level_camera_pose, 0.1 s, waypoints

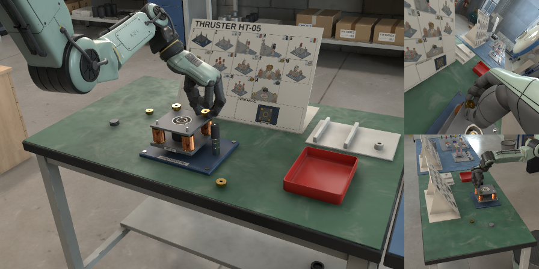R -17 456 987, 0 100 1, 93 0 -37, 14, tips 18 40 147, 31 73 149, 8 74 149, -13 49 76. Base. Camera 565, -2 47 88, 100 5 0
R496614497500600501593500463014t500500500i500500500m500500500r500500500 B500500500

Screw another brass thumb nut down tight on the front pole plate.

R496614497500600500570500428001t507536484i497483494m499482492r500501495 B500500501
